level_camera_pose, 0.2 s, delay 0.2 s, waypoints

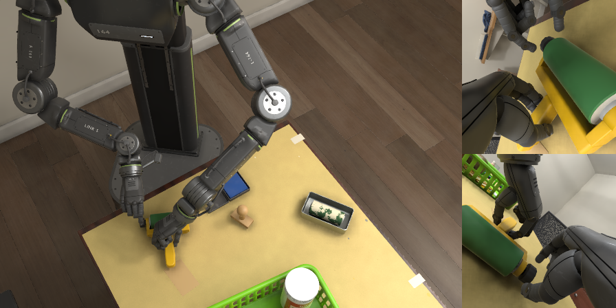R -239 1321 616, 7 87 -49, 12 -50 -86, 21, tips 13 16 105, 13 62 105, 5 37 63, -8 34 56, -18 33 50. L -157 1336 541, 5 92 -38, 99 0 15, 17, tips 12 -24 104, 19 -54 105, 5 -55 105, -8 -36 47, -19 -35 43. Base. Camera 2107, 1 85 53, 100 -1 0
R440830404507587451512450414021t500500500i500500500m500500500r500500500l500500500 L461834385505592462599500515017t500500500i500500500m500500500r500500500l500500500 B500500500

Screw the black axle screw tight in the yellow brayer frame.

R441833402506587451512451414021m500500499l501500499 L461835386505593463599500515003t504472488i499513495m500515493r500501501
